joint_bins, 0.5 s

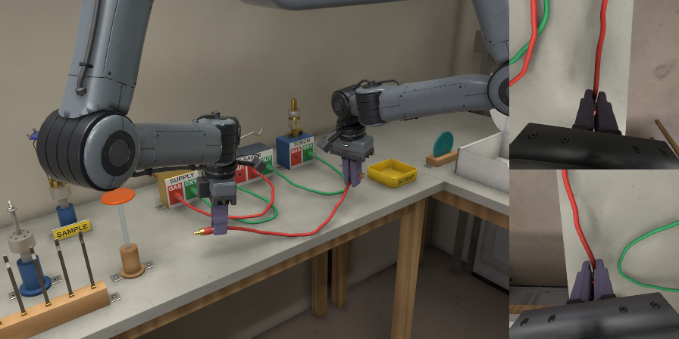R joints -25 16 -25 110 19 -81 74, 254 -207 850, 5 -10 -99, 90 44 0, 9. L joints -24 26 -43 114 24 -82 110, 184 164 849, 1 10 -99, -100 9 0, 9. Torso joints 610. Base. Camera -631 362 1349, 86 -30 -41, -35 -93 -6

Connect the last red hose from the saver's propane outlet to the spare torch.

149 108 161 122 61 117 47 0 177 102 116 109 67 104 82 0 128 128 128 128
